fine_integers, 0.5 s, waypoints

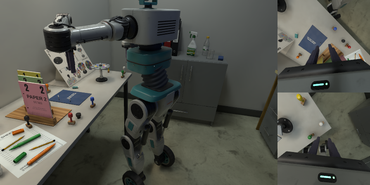R 405 -190 889, 0 0 -100, -28 -96 0, 36. L 283 391 982, 1 -1 -100, -98 22 -1, 42. Base. Camera -627 837 1313, 60 -67 -44, -74 -68 2
40460,-18965,88872,-31057,4425,-46,3581,28318,39108,98162,19598,-24544,226,4156,0,0,0

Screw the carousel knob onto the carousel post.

40465,-18975,88871,-31058,4431,-83,3581,16654,47319,89982,24611,-19597,41,4156,-3,-3,1
